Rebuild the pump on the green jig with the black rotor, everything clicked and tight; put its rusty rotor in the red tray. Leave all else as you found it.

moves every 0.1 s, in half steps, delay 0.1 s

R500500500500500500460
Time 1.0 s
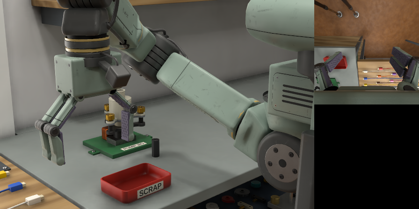C516 R474568419500600500424500435120e495546497

R502498511500506500460e516488511
R502496527500516500460e540472527
R505492551500532500460e558470544
R506488571500544500460e566480553
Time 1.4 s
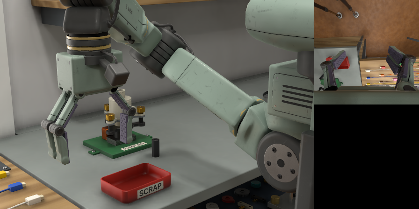C516 R474567422500600500420500440102e498543500

R508486585500554500460
R510486588500556500460
R511486590500556500460
R509486591500556500460
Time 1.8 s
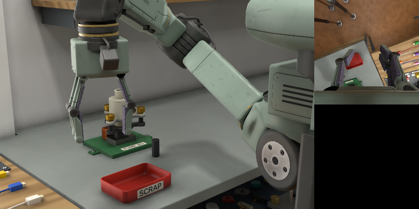C516 R476565439500600500404500474065e512540511

R507486592502558499468
R508488589502556499500
R510488588502556499500
R509490591500556500500
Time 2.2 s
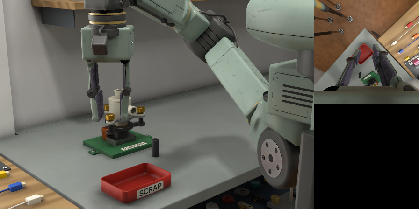C516 R477562458500600500401500514029e528539520

R509490591500556500500
R509490591500558500500
R510492588502556499500
R508494589502556499500
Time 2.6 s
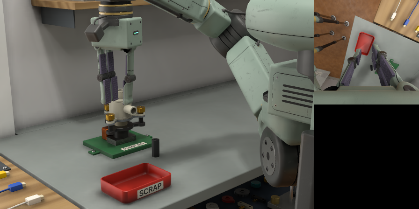C516 R479560476500600499414500552029e543539524

R507494592502556499500
R509494591500556500500
R509494591503558501500
R509496591503558501500
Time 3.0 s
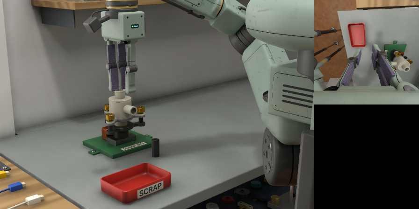C516 R481559497500600499446501584029e557538525

R510496588502556499500
R508498589500556500500
R509498591500556500500
R509500591501556502500
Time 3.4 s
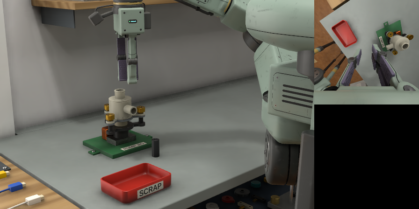C516 R483558516500600499484501599029e564537524

R508500589503556501500
R508500589502556499500
R508500585502554499500
R507500573503546501500e498506504
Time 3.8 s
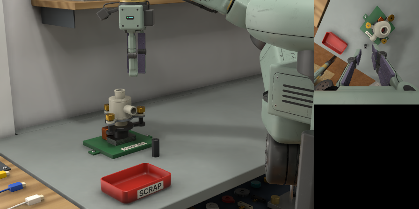C516 R485558534500600499523501597029e566535523

R506500560503538501500
R505502542500526500500
R502500527500518500500
R501500516503510501500
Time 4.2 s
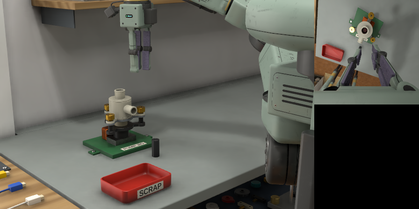C516 R486558543500600499542501591029e565536524

R499500510503506501500
R500500507500504500500
R500500504
hold
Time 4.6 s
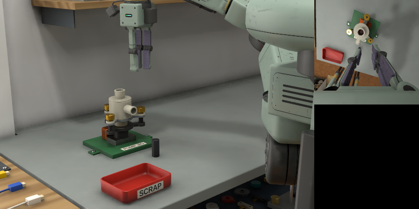C516 R486558545500600500546500589029e565536524

R500500500
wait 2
R499508503
R501522509
R502548515
